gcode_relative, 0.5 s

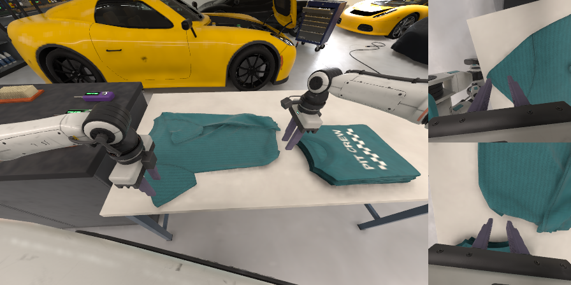R 583 -203 68, 0 0 -100, 99 17 0, 37. L 303 244 78, 0 0 -100, 99 17 0, 43. Base. Head 11 49. Camera 147 15 509, 65 13 -75, 20 -98 0

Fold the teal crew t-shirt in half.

T1 G91 G1 X-6.0 Y-1.6 Z-7.1 A0.0 B0.0 C-8.5 S34.0
T2 G91 G1 X-2.2 Y-2.8 Z-6.9
